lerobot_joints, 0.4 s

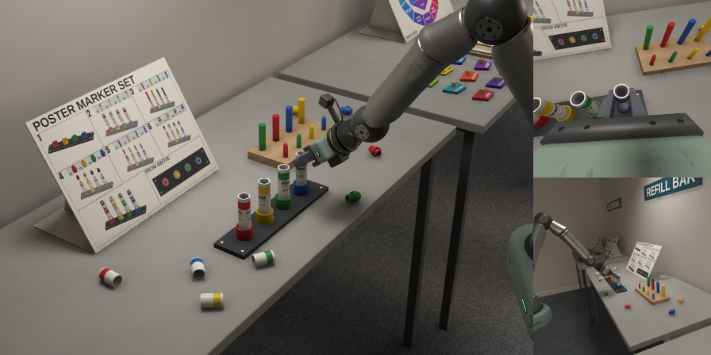R joints -8 28 -31 124 12 -16 9, 569 -237 880, 61 -46 -64, -59 -81 1, 25. Torso joints 430. Base. Camera 529 1259 1712, 7 -86 -51, -100 -7 -1
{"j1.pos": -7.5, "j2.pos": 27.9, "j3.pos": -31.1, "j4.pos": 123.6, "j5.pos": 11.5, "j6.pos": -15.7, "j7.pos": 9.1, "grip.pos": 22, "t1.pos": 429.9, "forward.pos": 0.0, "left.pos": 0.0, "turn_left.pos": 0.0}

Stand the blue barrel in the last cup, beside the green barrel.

{"j1.pos": -7.4, "j2.pos": 28.1, "j3.pos": -30.9, "j4.pos": 123.6, "j5.pos": 11.5, "j6.pos": -15.9, "j7.pos": 9.2, "grip.pos": 40, "t1.pos": 429.9, "forward.pos": -0.1, "left.pos": 0.0, "turn_left.pos": 0.0}
